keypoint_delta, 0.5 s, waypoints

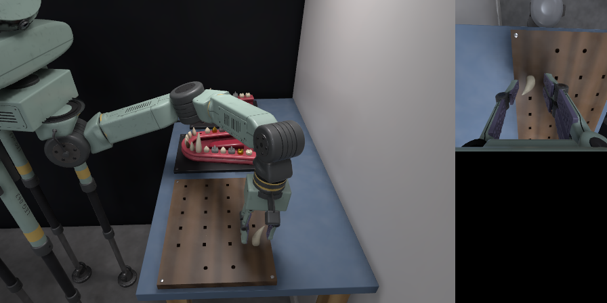R 60 542 431, -10 99 -1, -99 -10 -3, 46. Camera 584, -1 59 80, 100 1 0

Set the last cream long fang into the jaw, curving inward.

R500520500460496498540504500
